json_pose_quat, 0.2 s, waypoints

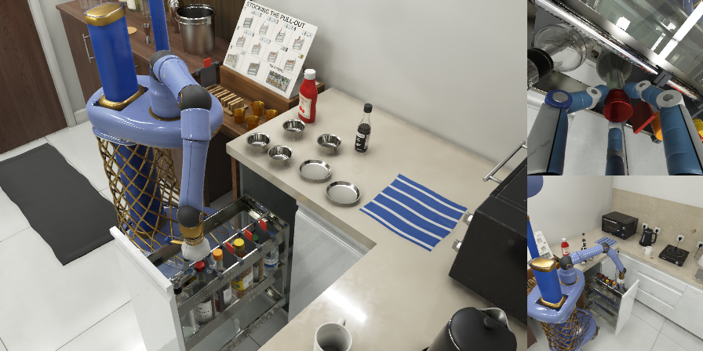R 392 -393 280, 2 3 -100, 34 94 3, 20, tips 0 -17 144, 17 10 146, -16 9 145. Base. Camera 980 -1163 1480, -33 69 -65, 90 43 1
{"arm": {"position": [0.392, -0.393, 0.280], "rotation": [0.007, 0.171, 0.985, 0.014], "gripper": 0.020, "thumb": [0.000, -0.017, 0.144], "index": [0.017, 0.010, 0.146], "middle": [-0.016, 0.009, 0.145]}, "base": [0.000, 0.000, 0.000]}

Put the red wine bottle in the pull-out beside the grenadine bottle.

{"arm": {"position": [0.391, -0.392, 0.278], "gripper": 0.007, "thumb": [0.000, -0.015, 0.143], "index": [0.012, 0.008, 0.144], "middle": [-0.011, 0.007, 0.143]}}
